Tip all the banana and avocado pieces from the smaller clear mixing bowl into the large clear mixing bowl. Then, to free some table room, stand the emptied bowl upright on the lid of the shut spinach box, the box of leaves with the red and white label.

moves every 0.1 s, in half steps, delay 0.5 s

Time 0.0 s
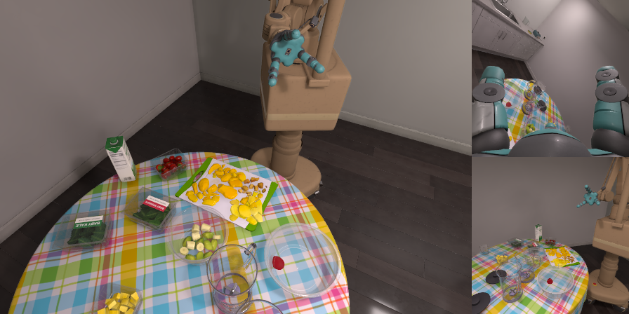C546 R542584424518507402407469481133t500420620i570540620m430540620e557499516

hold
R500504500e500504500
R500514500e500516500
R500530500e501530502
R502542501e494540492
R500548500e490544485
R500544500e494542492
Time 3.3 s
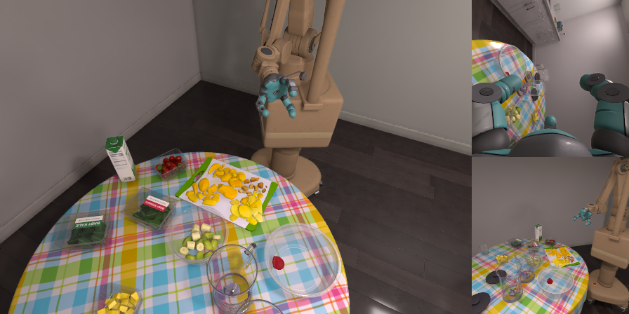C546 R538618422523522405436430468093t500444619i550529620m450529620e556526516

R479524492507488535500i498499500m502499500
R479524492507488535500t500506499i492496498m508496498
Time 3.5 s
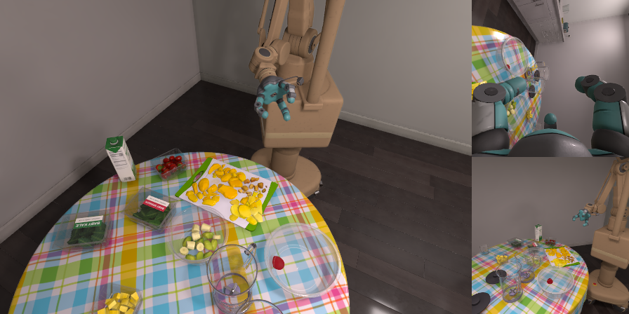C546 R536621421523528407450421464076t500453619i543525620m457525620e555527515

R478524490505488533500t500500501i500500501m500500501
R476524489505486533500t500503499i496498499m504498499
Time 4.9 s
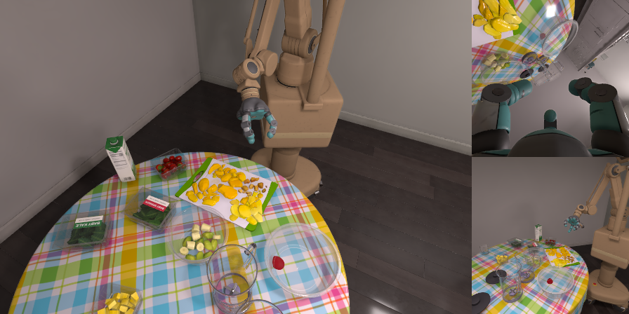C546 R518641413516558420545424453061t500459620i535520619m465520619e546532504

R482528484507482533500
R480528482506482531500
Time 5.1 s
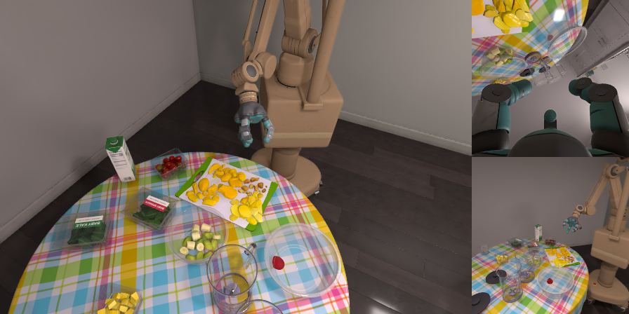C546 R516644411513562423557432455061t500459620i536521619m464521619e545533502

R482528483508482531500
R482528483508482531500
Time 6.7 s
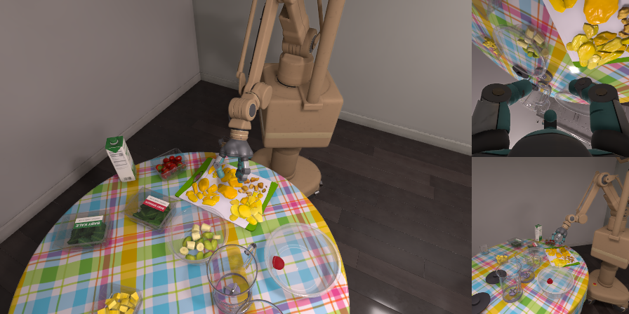C546 R499669395486579441598519502061t500459620i536521619m464521619e538549480

R490520485510480530500
R490518485511480528500
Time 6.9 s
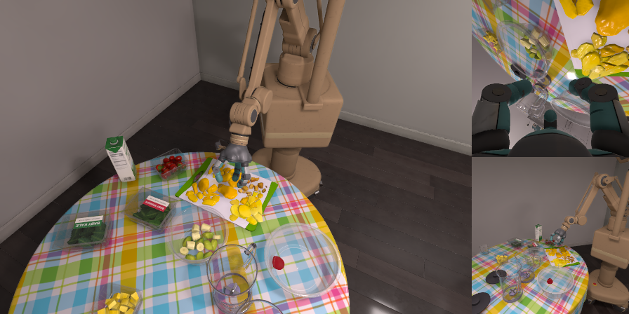C546 R498671393483580442596527509061t500459620i536521619m464521619e537552478

R492516485511480528500
R493514488511480528500
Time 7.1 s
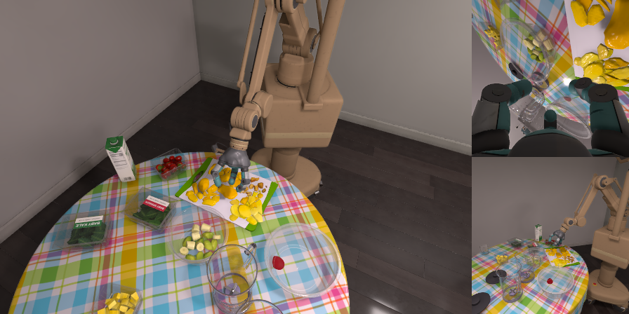C546 R496675391477580444590539520061t500459620i536521619m464521619e537555475

R493514488511480528500
R494512490511482526500
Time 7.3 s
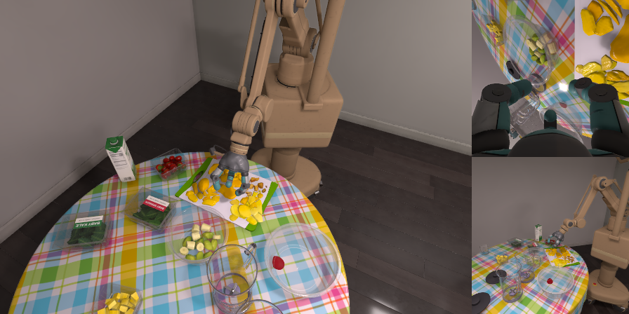C546 R495676389474580445585546527061t500459620i536521619m464521619e537557473

R496510493511484522500
R497506495508488517500
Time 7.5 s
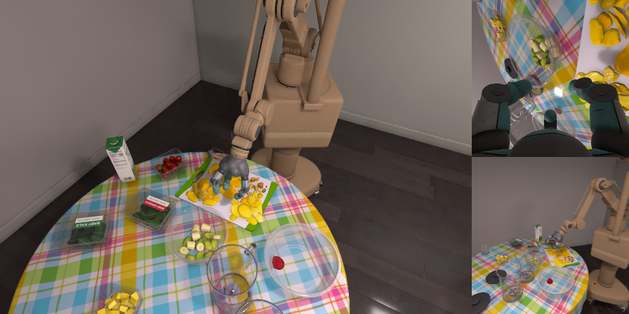C546 R494679387469579447575555537061t500459620i536521619m464521619e537559470

R497504495504490514500
hold
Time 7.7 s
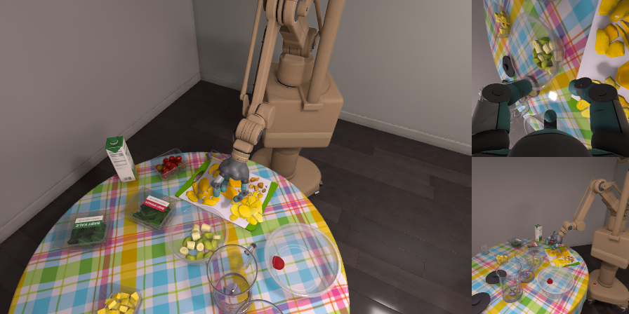C546 R493681386464577447565561545061t500459620i536521619m464521619e538562468

R500498500501498502500
R499498502
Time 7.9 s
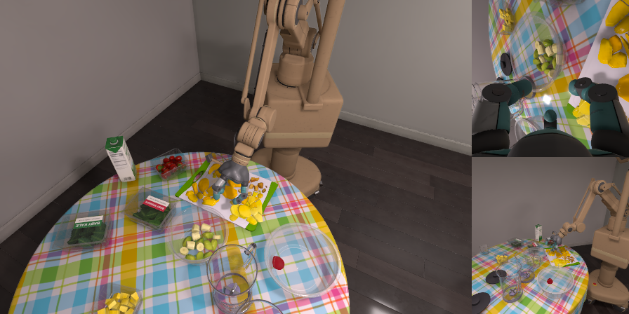C546 R493682385461576448558564550061t500459620i536521619m464521619e538564467

hold
R500502500t500502500i499499500m501499500
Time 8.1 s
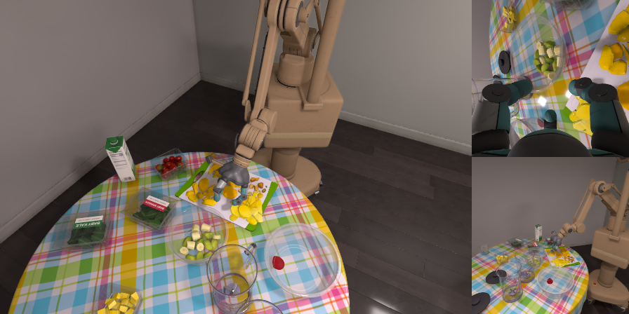C546 R492683384458575448550566556061t500459620i536521619m464521619e538565466

R495514495t500505500i496498500m504498500
R491530489
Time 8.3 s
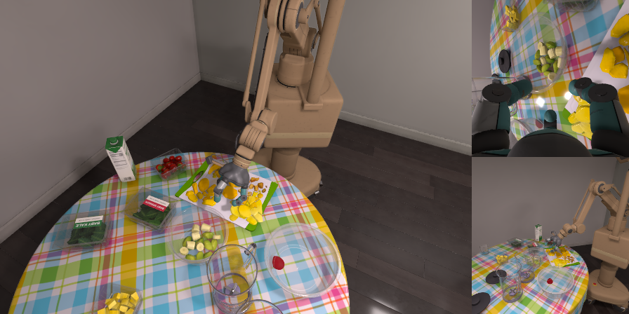C546 R492683383458574448547567557061t500459620i536521619m464521619e539566465

R487544486t500505500i496498500m504498500
R486548484t500505500i496498500m504498500
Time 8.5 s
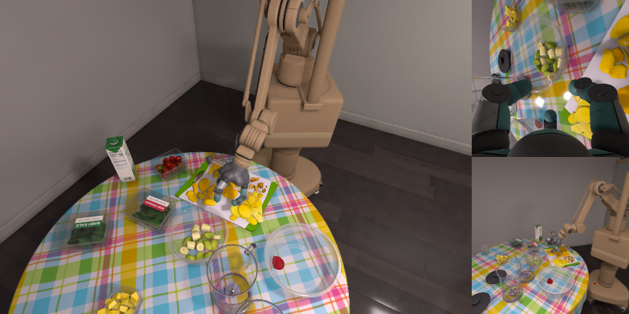C546 R492683384458574448547567558061t500459620i536521619m464521619e539565465

R484548483t500505500i496498500m504498500
R486544484t500505500i496498500m504498500
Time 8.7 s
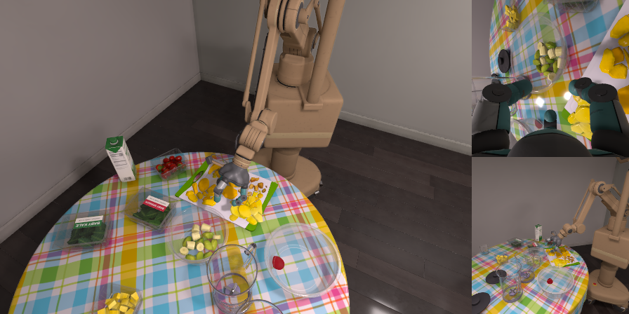C546 R492684383458574448547567558060t500460620i535520619m465520619e539566465

R489536487t500505500i496498500m504498500
R493528490t500505500i496498500m504498500
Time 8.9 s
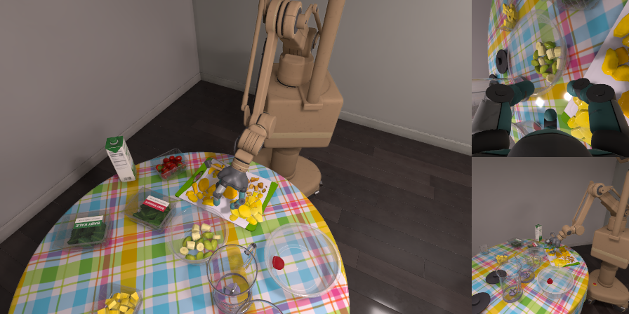C546 R491688382458574448547567558054t500463620i533519619m467519619e538569464

R494518492t500505500i496498500m504498500
R495512495t500505500i496498500m504498500
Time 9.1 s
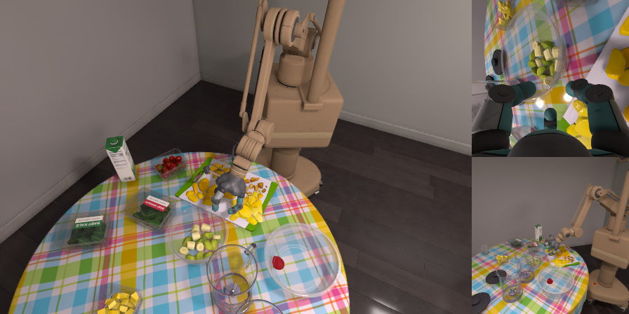C546 R489692381458574448547567558051t500465620i532518619m468518619e536574461

Rt500505500i496498500m504498500
Rt500505500i496498500m504498500
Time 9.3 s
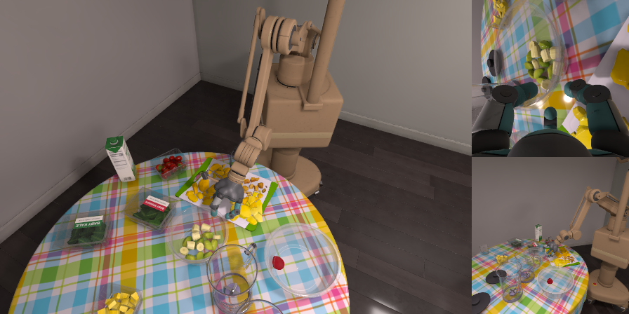C546 R488697379458574448547567558046t500468620i530517619m470517619e535579459

Rt500505500i496497500m504497500
Rt500506500i496497500m504497500
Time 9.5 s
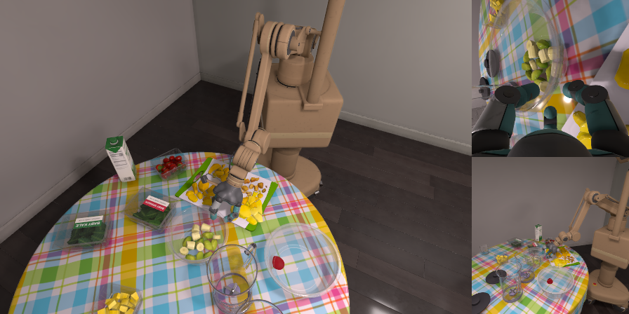C546 R486701377458574448547567558040t500472620i527516620m473516620e534583458

Rt500506500i495497500m505497500
Rt500506499i494497502m506497502
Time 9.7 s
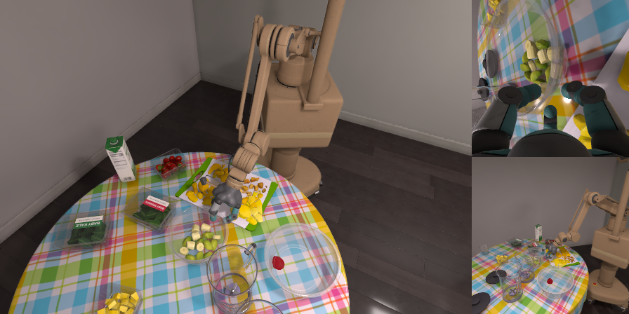C546 R486702377458574448547567558036t500474620i526515620m474515620e533584458

Rt500500499i494497502m506497502
Ri493496501m507496501
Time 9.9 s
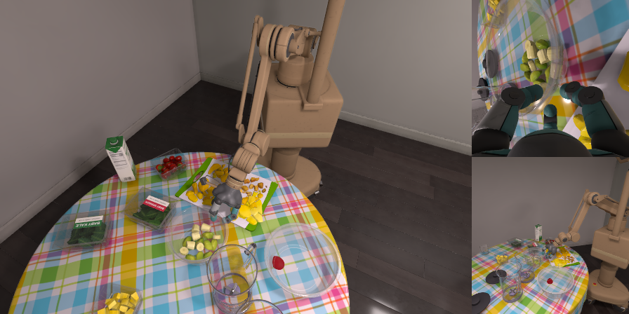C546 R486702377458574448547567558030t500477620i523513620m477513620e533584458

hold
Ri495497498m505497498
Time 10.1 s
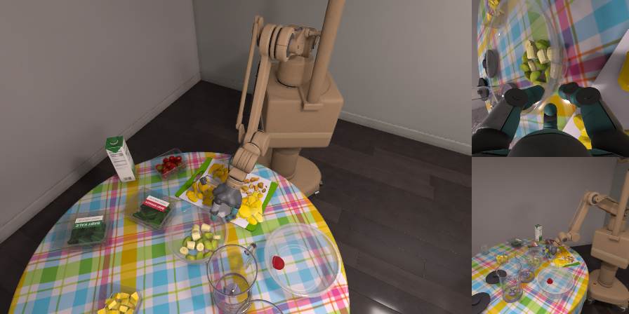C546 R486702377458574448547567558025t500480620i521512620m479512620e533584458

hold
hold
